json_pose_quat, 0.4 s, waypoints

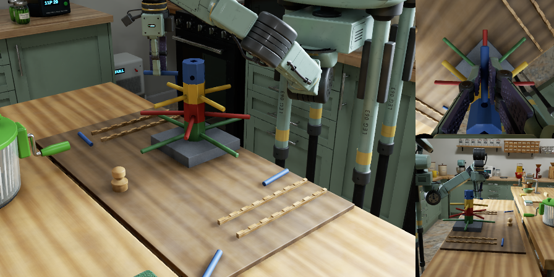R 521 -304 241, 0 0 -100, -86 -51 0, 11. Base. Camera 1437 552 621, -72 -54 -43, -60 80 -1
{"arm": {"position": [0.521, -0.304, 0.241], "rotation": [0.002, -0.869, 0.494, -0.001], "gripper": 0.011}, "base": [0.000, 0.000, 0.000]}

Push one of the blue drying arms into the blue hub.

{"arm": {"position": [0.519, -0.300, 0.241], "rotation": [0.001, -0.869, 0.496, 0.000], "gripper": 0.007}}
